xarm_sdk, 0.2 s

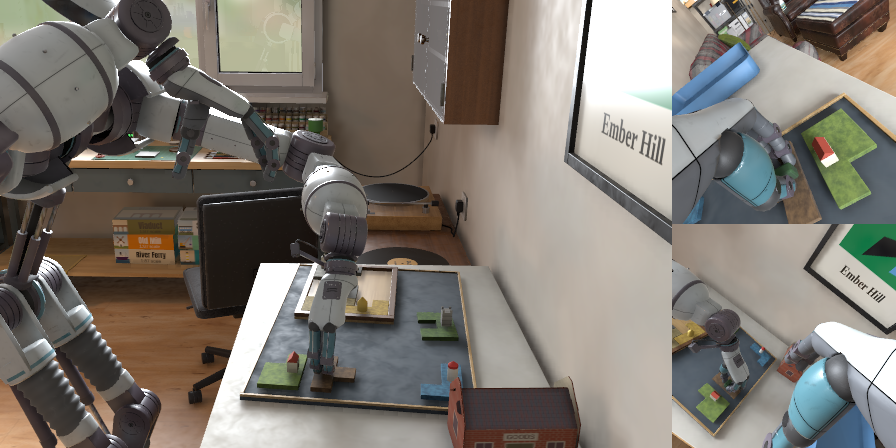R 484 -309 449, 0 0 -100, 97 25 0, 119, tips 21 -14 152, 30 130 154, 6 130 155. L 630 -189 41, 0 0 -100, -3 100 0, 11, tips 21 -43 152, 34 -74 154, 9 -74 154. Camera 820 -1334 716, -14 94 -32, 99 15 1
right.set_servo_cartesian([484.3, -308.8, 448.7, -180.0, -0.1, 104.4])
right.set_gripper_position(850)
right.move_thumb(21.3, -13.6, 151.9)
right.move_index(29.9, 129.6, 153.6)
right.move_middle(5.8, 130.3, 154.5)
left.set_servo_cartesian([630.0, -188.9, 40.7, 179.9, 0.1, -178.2])
left.set_gripper_position(76)
left.move_thumb(21.3, -43.2, 152.2)
left.move_index(33.8, -74.0, 154.2)
left.move_middle(9.3, -74.3, 153.6)

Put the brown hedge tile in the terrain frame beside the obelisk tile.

right.set_servo_cartesian([484.2, -308.7, 448.8, -180.0, -0.1, 104.4])
right.move_thumb(21.2, -13.5, 151.9)
right.move_index(30.0, 129.5, 153.6)
right.move_middle(5.7, 130.2, 154.5)
left.set_servo_cartesian([629.8, -184.0, 62.7, 179.9, 0.1, -179.2])
left.set_gripper_position(0)
left.move_thumb(23.3, -63.0, 145.2)
left.move_index(32.2, -64.3, 151.2)
left.move_middle(8.2, -65.3, 149.6)
